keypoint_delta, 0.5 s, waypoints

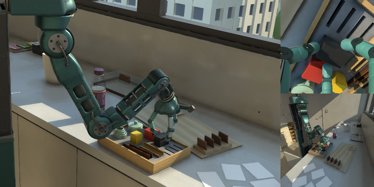R 143 721 1509, -1 100 -1, -69 -2 -73, 43, tips 0 -24 153, 30 18 151, -27 15 149. Base. Camera 1663, 2 35 94, 100 -7 0

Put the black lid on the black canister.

R496485498504500505494500495t500500500i501500500m491506503 B500500500
